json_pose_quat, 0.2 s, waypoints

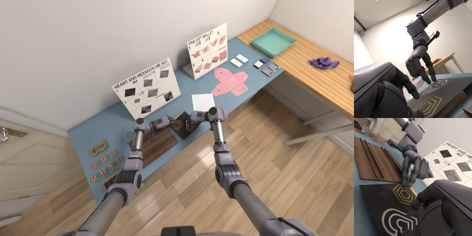R 527 -124 42, 3 22 -97, 28 93 22, 13, tips 15 26 125, 22 64 125, 5 43 74, -11 40 66, -27 37 60. L 526 5 39, 16 -66 -74, -29 68 -67, 9, tips 15 -29 124, 22 -63 126, 5 -43 74, -11 -40 66, -27 -37 59. Base. Head -3 66. Camera 220 -3 831, 41 -2 -91, -5 -100 0
{"right": {"position": [0.527, -0.124, 0.042], "rotation": [0.000, -0.145, -0.983, -0.114], "gripper": 0.013, "thumb": [0.015, 0.026, 0.125], "index": [0.022, 0.064, 0.125], "middle": [0.005, 0.043, 0.074], "ring": [-0.011, 0.040, 0.066], "little": [-0.027, 0.037, 0.060]}, "left": {"position": [0.526, 0.005, 0.039], "rotation": [0.024, -0.165, 0.917, -0.363], "gripper": 0.009, "thumb": [0.015, -0.029, 0.124], "index": [0.022, -0.063, 0.126], "middle": [0.005, -0.043, 0.074], "ring": [-0.011, -0.040, 0.066], "little": [-0.027, -0.037, 0.059]}, "base": [0.000, 0.000, 0.000], "head": [-0.052, 1.150]}

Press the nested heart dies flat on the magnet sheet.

{"right": {"position": [0.517, -0.114, 0.042], "rotation": [0.015, -0.072, -0.988, -0.134], "gripper": 0.011, "thumb": [0.014, 0.029, 0.124], "index": [0.022, 0.064, 0.126], "ring": [-0.011, 0.039, 0.066]}, "left": {"position": [0.524, 0.005, 0.037], "rotation": [0.027, -0.164, 0.915, -0.367], "gripper": 0.016, "thumb": [0.014, -0.022, 0.125], "index": [0.022, -0.064, 0.126], "ring": [-0.012, -0.040, 0.066], "little": [-0.027, -0.038, 0.059]}, "head": [-0.054, 1.150]}
